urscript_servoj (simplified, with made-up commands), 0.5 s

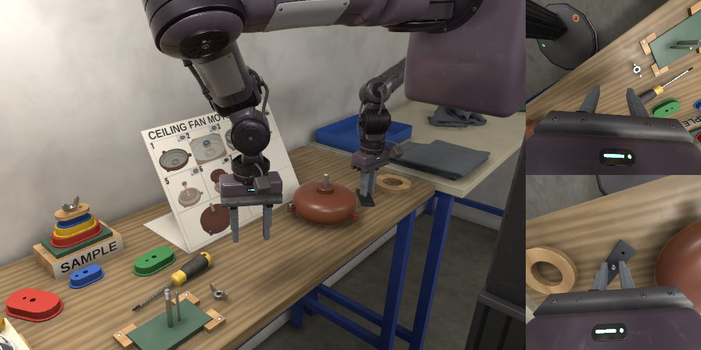R joints 65 49 -111 101 -52 -23 145, 356 -217 30, 0 0 -100, 13 99 0, 20. L joints 87 75 -124 124 -58 -21 97, 303 299 132, 0 0 -100, 59 81 0, 49. Torso joints 924. Base. Camera -215 796 577, 64 -65 -41, -71 -70 1
right: servoj([1.1327, 0.8467, -1.9452, 1.7579, -0.9095, -0.4049, 2.5308])
right: rq_move(209)
left: servoj([1.5143, 1.3068, -2.1596, 2.1654, -1.0159, -0.3580, 1.6980])
left: rq_move(142)
set_torso([0.924])
set_base([0.000, 0.000, 0.0000])

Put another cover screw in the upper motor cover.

right: servoj([1.1201, 0.8428, -1.9483, 1.7497, -0.8893, -0.4147, 2.5215])
right: rq_move(255)
set_base([0.000, 0.000, -0.0001])
